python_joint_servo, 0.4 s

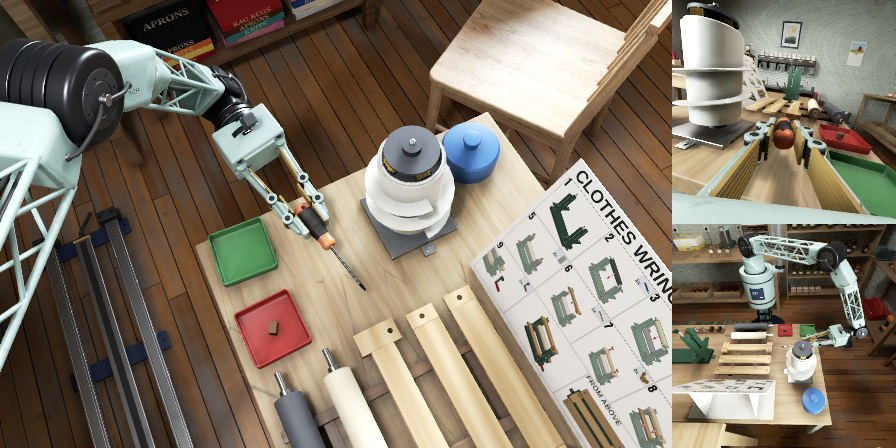R joints -52 82 67 -51 105 -24, 672 400 59, 18 -98 -9, -98 -19 0, 32. Torso joints 152. Camera 599 -61 1034, 10 40 -91, 90 -42 -8
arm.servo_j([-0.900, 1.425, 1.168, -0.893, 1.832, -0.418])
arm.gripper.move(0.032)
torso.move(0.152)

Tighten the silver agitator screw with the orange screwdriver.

arm.servo_j([-0.870, 1.248, 1.256, -0.790, 1.770, -0.697])
arm.gripper.move(0.000)
